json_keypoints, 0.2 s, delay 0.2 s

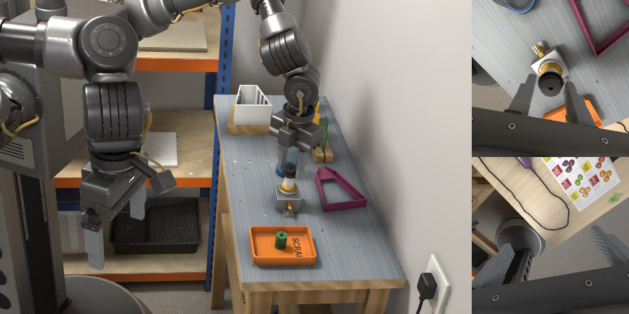R 452 -451 292, 0 0 -100, 0 -100 0, 110. L 573 102 103, 0 0 -100, 94 -35 0, 40. Base. Camera 829 -1091 926, -26 79 -55, 93 35 7
{"right": {"points": [451.6, -450.6, 411.9, 451.6, -385.6, 291.9, 451.5, -515.6, 291.8]}, "left": {"points": [572.8, 102.0, 223.4, 601.0, 92.0, 103.4, 544.6, 112.8, 103.5]}, "base": [0.0, 0.0, 0.000]}

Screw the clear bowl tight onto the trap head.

{"right": {"points": [451.6, -450.8, 411.8, 451.6, -385.7, 291.8, 451.5, -515.7, 291.7]}, "left": {"points": [572.8, 104.9, 241.0, 617.4, 94.4, 120.9, 527.9, 116.4, 121.0]}}
